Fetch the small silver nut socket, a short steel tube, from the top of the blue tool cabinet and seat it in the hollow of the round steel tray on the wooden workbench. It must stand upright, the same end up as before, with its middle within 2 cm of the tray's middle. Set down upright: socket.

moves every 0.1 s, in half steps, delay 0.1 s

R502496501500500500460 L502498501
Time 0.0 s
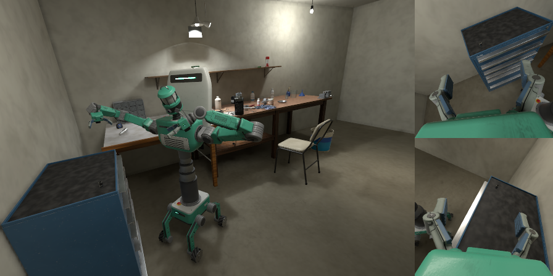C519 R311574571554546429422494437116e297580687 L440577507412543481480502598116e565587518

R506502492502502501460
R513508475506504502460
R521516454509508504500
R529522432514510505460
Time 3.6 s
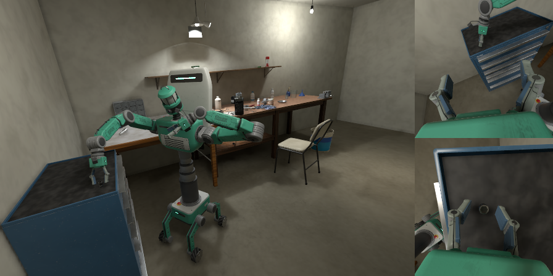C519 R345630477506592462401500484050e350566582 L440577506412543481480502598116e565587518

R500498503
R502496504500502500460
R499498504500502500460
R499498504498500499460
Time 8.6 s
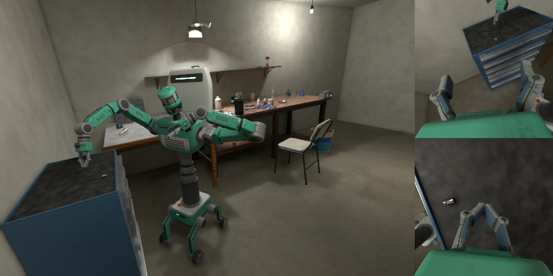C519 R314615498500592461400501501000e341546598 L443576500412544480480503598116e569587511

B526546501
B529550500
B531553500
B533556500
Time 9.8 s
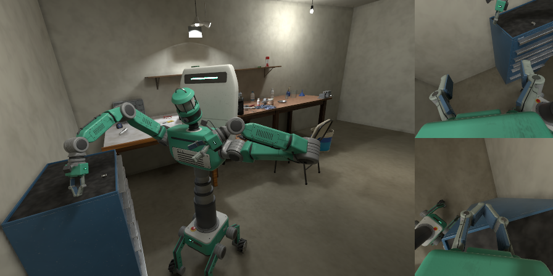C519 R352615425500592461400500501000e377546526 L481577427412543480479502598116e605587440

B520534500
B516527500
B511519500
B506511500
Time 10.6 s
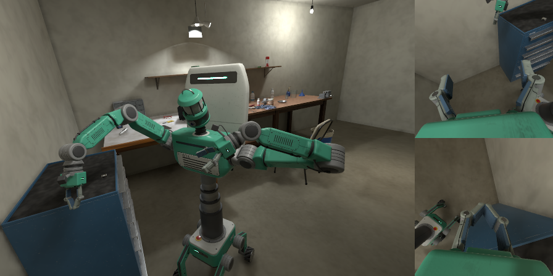C519 R361615407500592461400500501000e386546508 L490577409412543480479502598116e614586421

hold
hold
hold
hold
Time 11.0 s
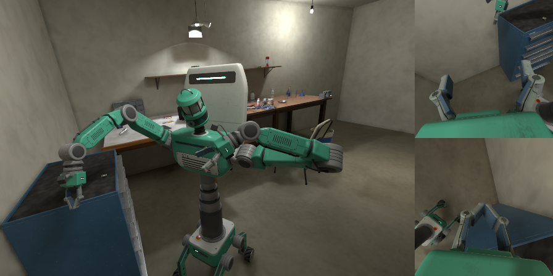C519 R361615407500592461400500500000e387546507 L489577409412543480479502598116e615587422

hold
hold
R494496523505506496540
R485494544512512494500e508492503
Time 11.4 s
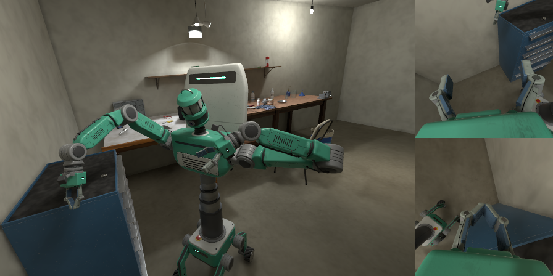C519 R361615407500592462400501501000e387546507 L490577409412543480479502598116e615587422

R479492564517518490500e518486503
R475492576522522486500e520486502
R472492579523524485500e513490502
R471492580525524486500e516492499
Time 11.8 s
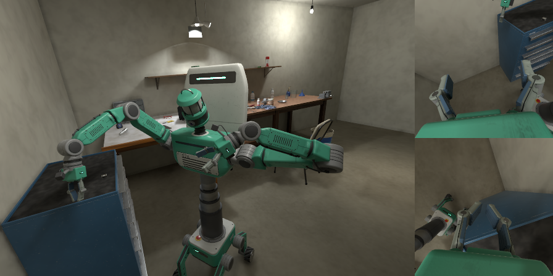C519 R356614421503597474402508516023e390542509 L490577409412543480479502598116e615587422

R471494580524524488500e517496493
R473492582524526488500e512498494
R473494582525526486500e509504491
R473494582525524486500e509508484
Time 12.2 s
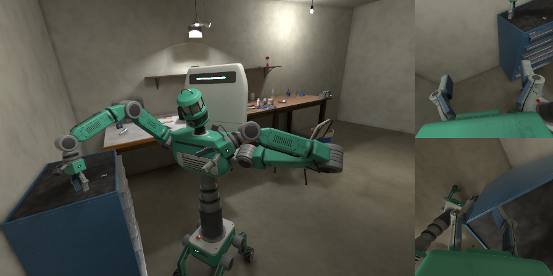C519 R350613438510599490408513536040e393540511 L490577409412543480479502598116e615587422

R473496582525524486500e505510484
R474496580525524486500e497512483
R474498580525524486500e491516486
R474498580525524486500e489518485
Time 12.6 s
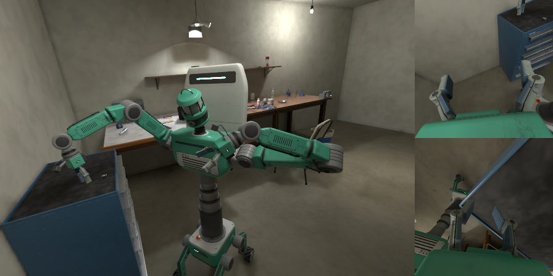C519 R344612455520598506418514555040e394540509 L490577409412543480479502598116e615587422

R473498582525524486500e486520485
R474500580525524486500e476520492
R474504580525524486500
R474506580524524488500
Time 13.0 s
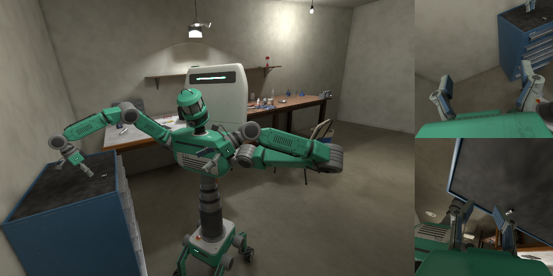C519 R338613472533593518431510572040e391543507 L490577409412543480479502598116e615587422

R476508581523524485500
R477512580522522486500
R478522578520518490500e473526493
R484528570516514492500e481526486
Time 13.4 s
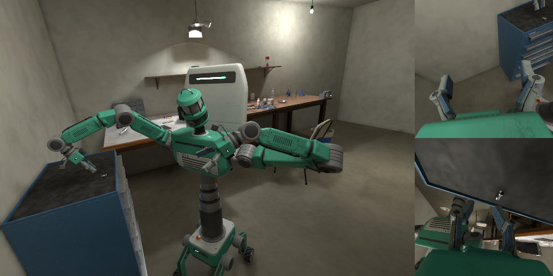C519 R333615489546585526445503584040e383546510 L490577409412543480479502598116e615587422

R492530549509508494500e486520492
R497528528
R501516513
R501504506
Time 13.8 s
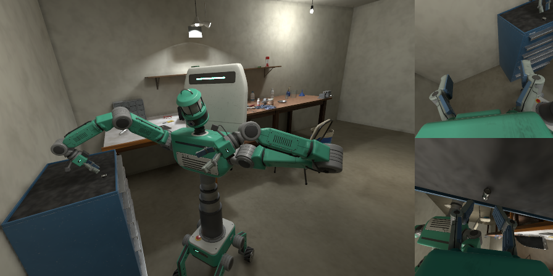C519 R331622498550582529450500587040e380550508 L490577409412543480479502598116e615587422

hold
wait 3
R500498500
hold
R502500501
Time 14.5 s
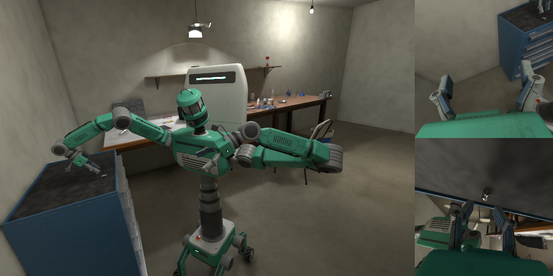C519 R331622498550582529450500586040e380550508 L490577409412543480479502598116e615587422

hold
R500498503
R500500503
R503516507
R507532510
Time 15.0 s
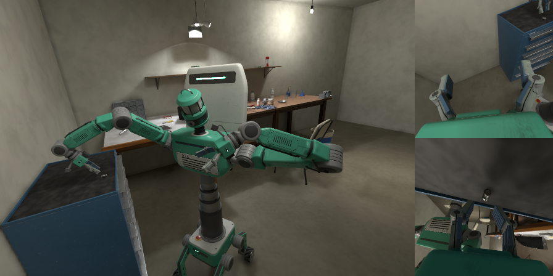C519 R331623498550582529450500586040e380550508 L490577409412543480479502598116e615587422

R511538513e507514480
R513536512e511518471
R510526510e508514479
R507518507
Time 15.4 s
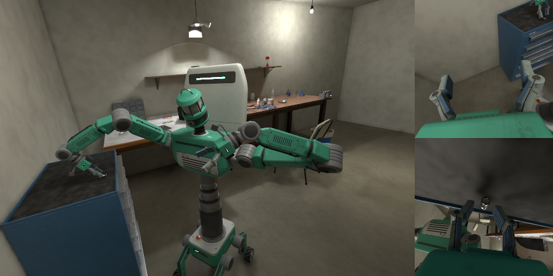C519 R333631500550582529450500586040e382552504 L490577409412543480479502598116e615587422

R504508505
hold
hold
R500498503499500502474
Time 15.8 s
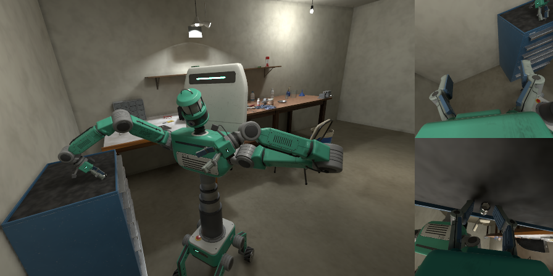C519 R334633500550582529450500586040e382553503 L490577409412543480479502598116e615587422

hold
hold
hold
hold
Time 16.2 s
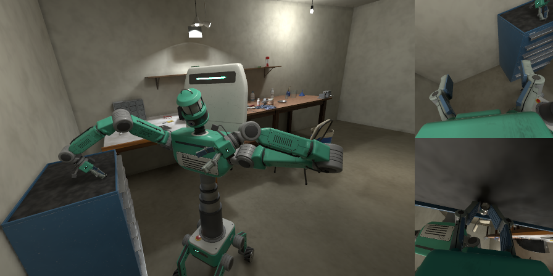C519 R334633500549582528450500586019e382553503 L490577409412543480479502598116e615587422

hold
hold
R499498504500500500492
hold
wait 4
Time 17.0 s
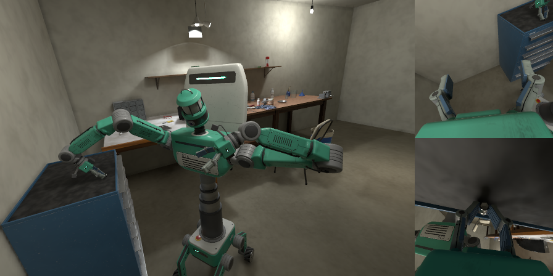C519 R334633500549582529450500586019e382553503 L490577409412543480479502598116e615587422

hold
R496482499
R490464497499500502500
R479460495492498511500
R471466492483496520500
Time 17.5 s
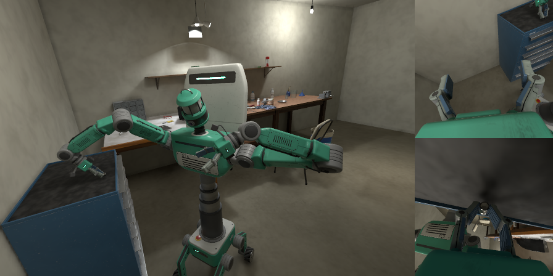C519 R333630500549583528450500586019e383552504 L490577409412543480479502598116e615587422

R464470489478494524500
R462474487478494526500
R459478485477494528500
R459480485476494530500
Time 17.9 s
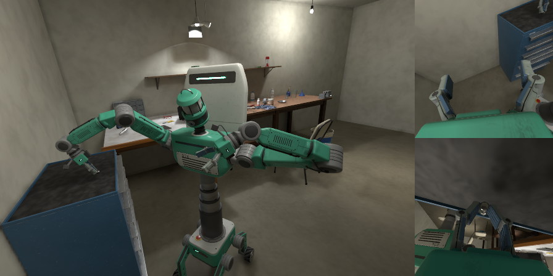C519 R326623497533593517446503584019e386546508 L490577409412543480479502598116e615587422

R458482487477494528500
R456484485476494527500
R456486483476494527500
R457488484477494528500
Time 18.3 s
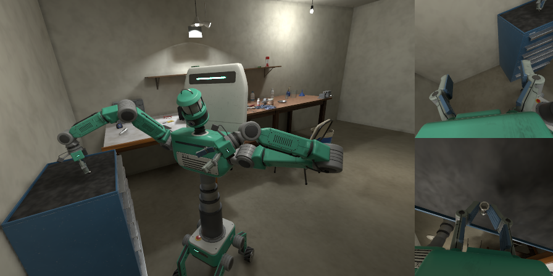C519 R317620493513599501441506581019e388541513 L490577409412543480479502598116e615587422

R456488485477494528500
R457488484477494528500
R456488485477494528500
R456488485477494528500
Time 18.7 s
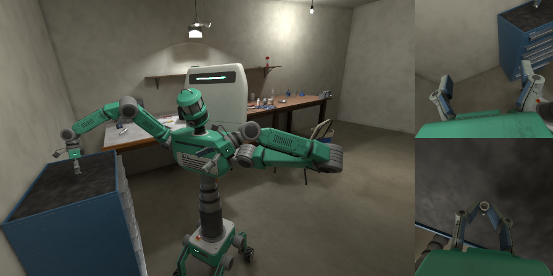C519 R307618489492598484436507577019e389537518 L490577409412543480479502598116e615587422

R456488483476492527500
R456490483476492527500
R455490484474494528500
R456490485476494530500
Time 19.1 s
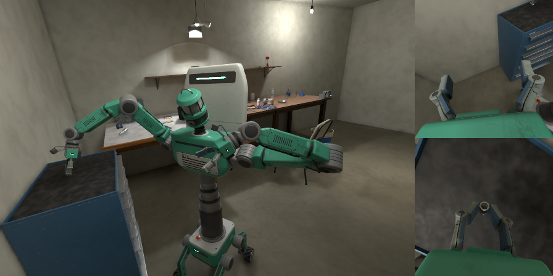C519 R297616484474591467431507572019e386534526 L490577409412543480479502598116e615587422

R457490484477494528500
R457492484476494527500
R455492484476494527500
R456490485476494527500
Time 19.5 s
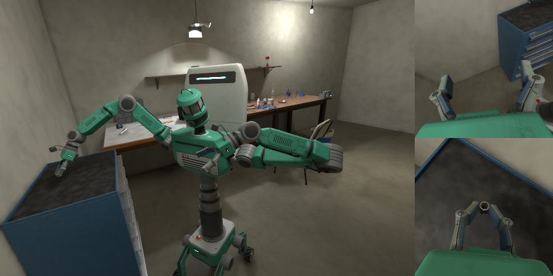C519 R288614480459576450426504567019e379534539 L490577409412543480479502598116e615587422

R462492487480494525500
R470492490483494520500
R483494493489498512500
hold
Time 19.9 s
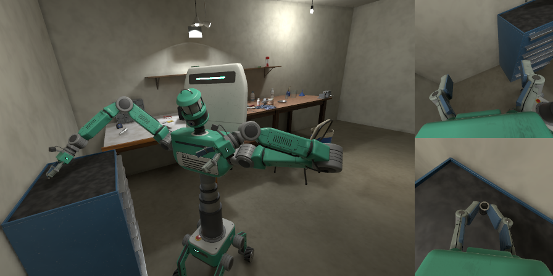C519 R279613477449560438423500564019e366540557 L489577409412543480479502598116e615587422

R503496500
hold
R503496502
hold
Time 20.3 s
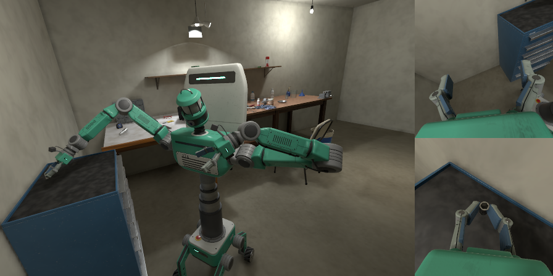C519 R278613477448558437423500564019e365542559 L489577409412543480479502598116e615587422

R503496502
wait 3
B498501500
B495502499
B492503498
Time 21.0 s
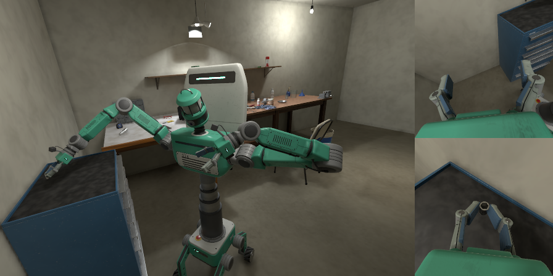C519 R279613477448558437423500564019e365541559 L489577409412543480479502598116e615587422

B489504497
B486505496
L504498501 B482506495
B479507495
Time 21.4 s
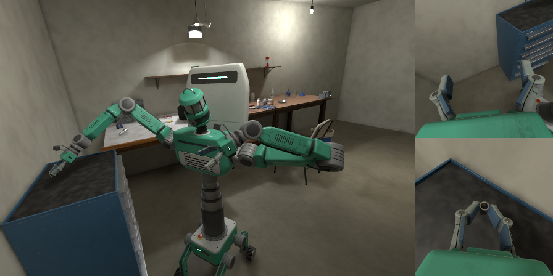C519 R282613482447558438424500565019e369541563 L492577412412543481480502598116e618587424

R506494502 B476508494
B473509493
B470510493
B467511492
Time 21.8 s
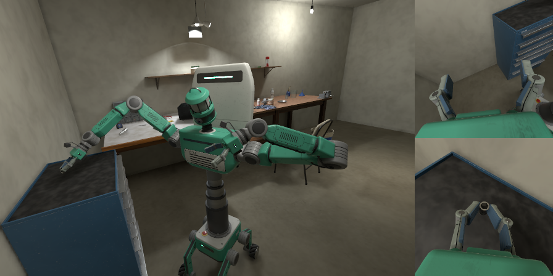C519 R290613492446558439425500566019e379541572 L499577419412543483482502598116e625587428

B464512491
B462513490
B459514489
B456515489
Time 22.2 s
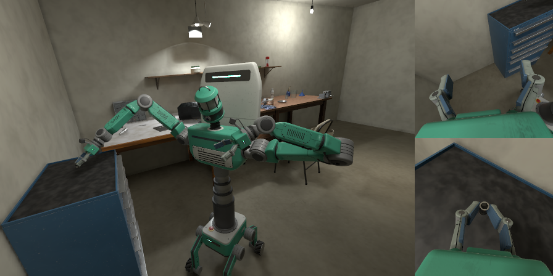C519 R302613508445558440427500568019e393541585 L509577429411543485485502599116e635587434

B453517488
B451518488
B449518487
B447518486
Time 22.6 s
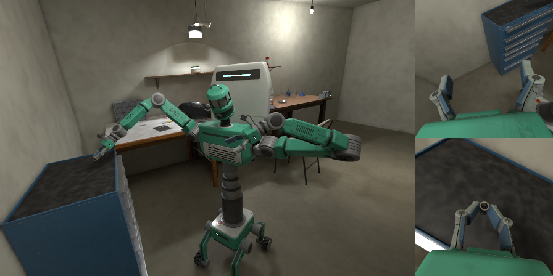C519 R319613527442558442429501571019e412541601 L522577441411544488488503599116e649587442

B444519486
B442520486
B441521485
B438522484
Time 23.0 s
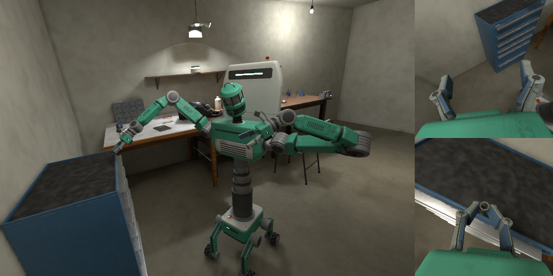C519 R340613550440558444432501574017e436541620 L539577455410543492492502600116e666587451

B437522484
B436522484
B435523483
B432524483
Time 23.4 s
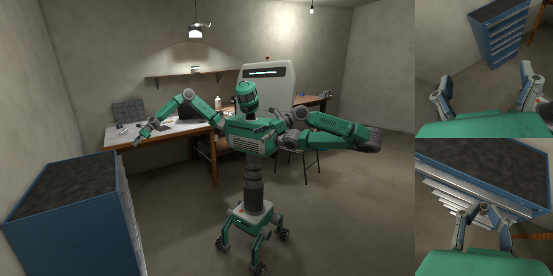C519 R365613575437558447436500577017e464541640 L560577470410543496497502600116e685587460

B432524483
B431524482
B431524482
B429525482
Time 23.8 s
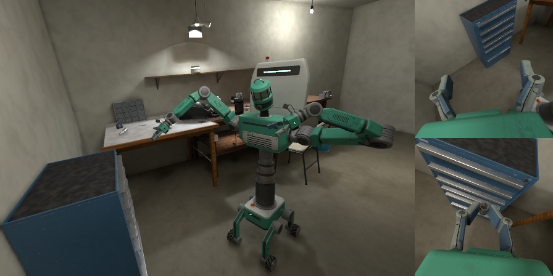C519 R393613600435558451440500580017e496541660 L582577486410543501503503600116e707587468

B428525482
B429525482
B429525482
B429525482
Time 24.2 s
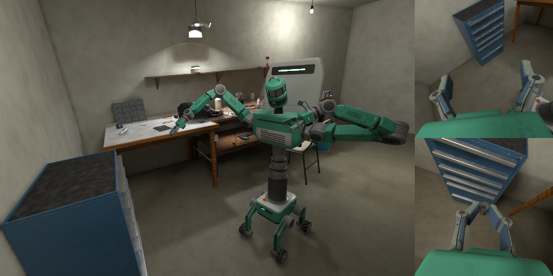C519 R424613626432558455445500583017e530541680 L606577501410543506508503600116e730587476

B429525482
B428525482
B428525482
B430525482
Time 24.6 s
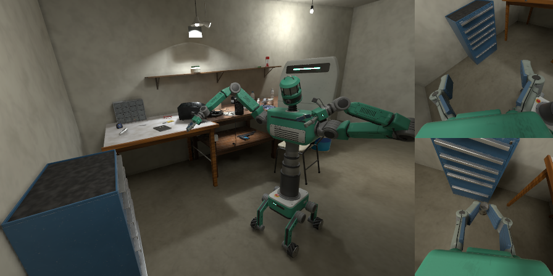C519 R456613649430558459449500586017e565541697 L631577514411544511514502599116e754587483

B430525482
B431525482
B432524483
B433523483
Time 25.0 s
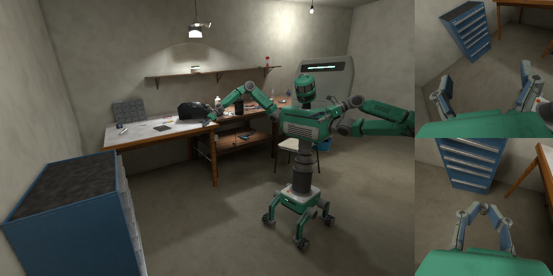C519 R489613670427558462454500589017e601541712 L657577526411543516519503598116e777587488

B434523483
B435523483
B437522484
B438521485
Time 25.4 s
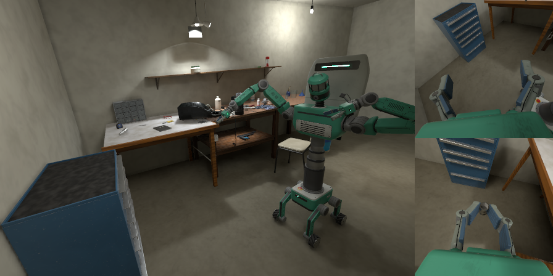C519 R522613688426558466459500591017e635541724 L682577536412543521524503597116e800587492

B441521485
B443520485
B444520486
B446519487
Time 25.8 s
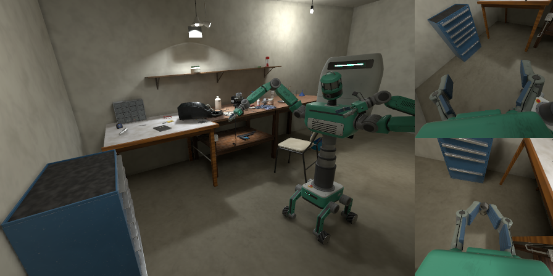C519 R552613703424558470463500593017e667541734 L704577543413543525529503596116e820587494

B449518487
B451517487
R500498500 B453516488
B456515489
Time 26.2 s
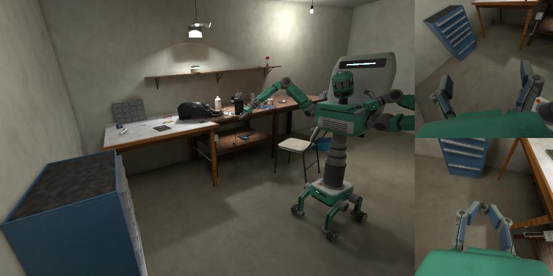C519 R578613715423558473467500594017e694541741 L724577549414543528532502595116e838587495

B459514490
B461513490
B464512491
B467511492
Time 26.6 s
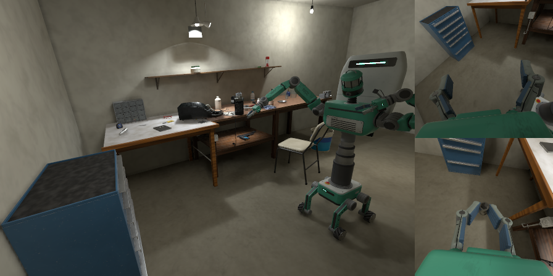C519 R600613724422558475470500595017e717542746 L741577553415543531535502593116e853587496

B470511492
B473510493
B476508494
B479507495
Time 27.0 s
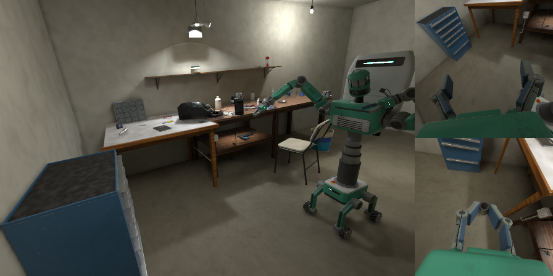C519 R616613730421558477472500596017e733542750 L753577556416543533538502593116e863587496

B482506495
B486505496
B489504497
B492503498
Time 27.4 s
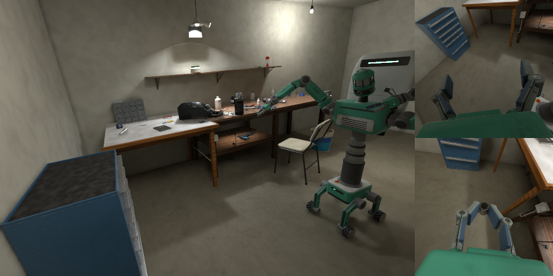C519 R626613733421558478474500597017e743542751 L760577557417543534539502592116e869587496

B495501499
hold
B497499499
B492497498
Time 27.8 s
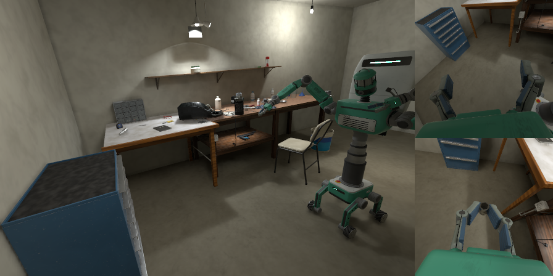C519 R629613734421558479474500597017e746541752 L762577557417543535539502592116e871587496

B487494497
B482491496
B477489495
B471487494
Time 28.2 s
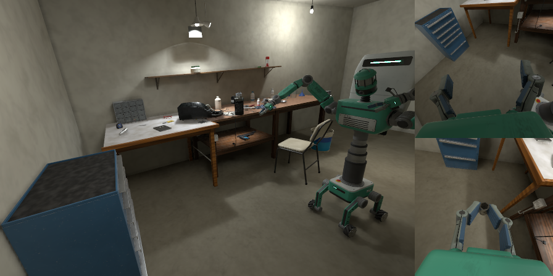C519 R633612739421558480475500597017e751541757 L765577562417543535540502592116e874587499

B466485493
B463483492
B459481490
B454480489
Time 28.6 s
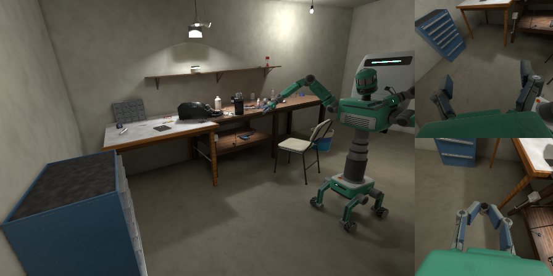C519 R646613755420558481477500597017e764542770 L774577575418543537542502591116e882587510

B450478489
B447476489
B444475488
B442474487
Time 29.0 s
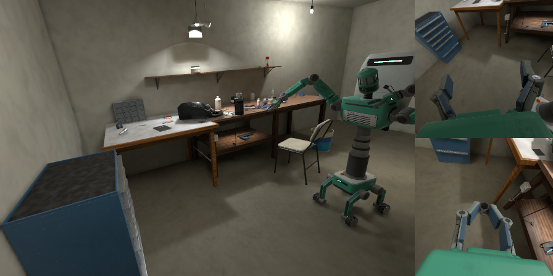C519 R666613778420558484480500598017e785541788 L788577593419543540545502589116e893587525

B439473486
B436472486
B435471485
B434470485
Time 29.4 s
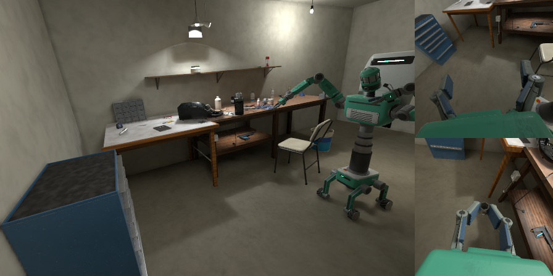C519 R692613805419558487484500599017e811541810 L806577615421543543549502587116e909587542

B433470485
B432470485
B433470485
B434470485
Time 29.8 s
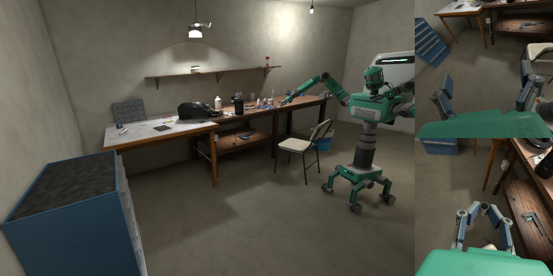C519 R722613834419558491489500599017e842541834 L828577640423543547553502585116e926587562

B434471486
B435472486
B437472486
B439473486
